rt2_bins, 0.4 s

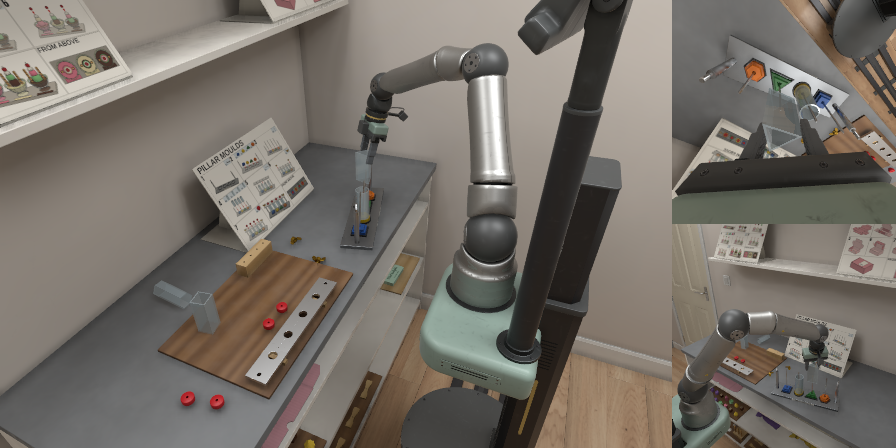R 473 -321 1032, 18 18 -97, -71 71 0, 46. Camera -29 874 1671, 38 -73 -57, -90 -43 -5

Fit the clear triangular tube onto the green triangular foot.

0 128 128 72 128 128 128 172
